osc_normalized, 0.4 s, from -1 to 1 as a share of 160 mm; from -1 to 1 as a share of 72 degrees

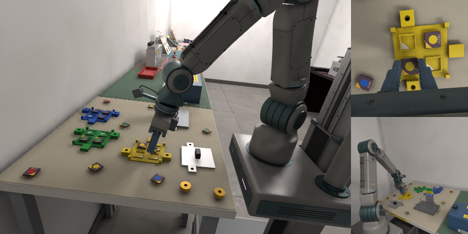R 475 131 46, 25 0 -97, -1 -100 0, 27. Camera 402 645 393, 2 -90 -43, -99 -7 10

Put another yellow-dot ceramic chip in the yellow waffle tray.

[-0.013, 0.006, -0.012, 0.000, 0.000, 0.000, 0.58]
